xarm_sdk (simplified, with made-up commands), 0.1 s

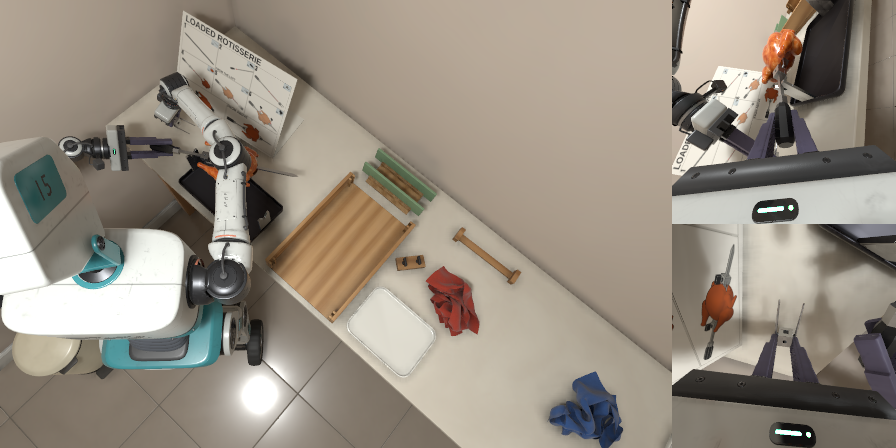R 650 24 57, 19 30 -93, -88 47 -3, 24. L 528 16 88, 23 -92 -32, -63 11 -77, 27. Base. Camera -128 -398 1286, 32 -9 -94, -2 -100 9
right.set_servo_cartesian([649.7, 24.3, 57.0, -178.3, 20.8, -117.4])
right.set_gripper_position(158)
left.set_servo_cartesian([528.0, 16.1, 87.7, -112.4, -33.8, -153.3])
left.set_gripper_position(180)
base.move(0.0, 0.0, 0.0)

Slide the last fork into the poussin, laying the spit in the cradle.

right.set_servo_cartesian([629.0, -14.7, 85.1, -175.6, 16.5, -99.7])
right.set_gripper_position(6)
left.set_servo_cartesian([529.3, 16.4, 84.5, -112.1, -34.4, -152.6])
left.set_gripper_position(0)
base.move(-0.3, 0.0, 0.0)
